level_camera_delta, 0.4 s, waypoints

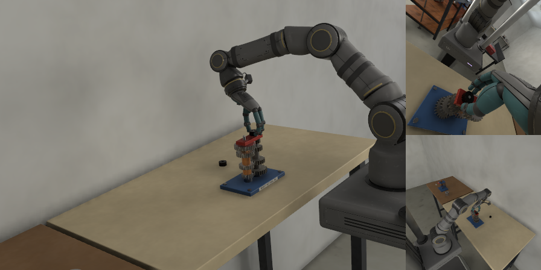R 93 471 1444, 0 100 0, 51 0 -86, 30, tips 13 18 104, 20 61 105, 6 61 105. Base. Camera 624, -3 31 95, 99 11 0

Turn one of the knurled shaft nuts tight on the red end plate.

R500500500500493500498t500502500i500497500m500497500 B500500500
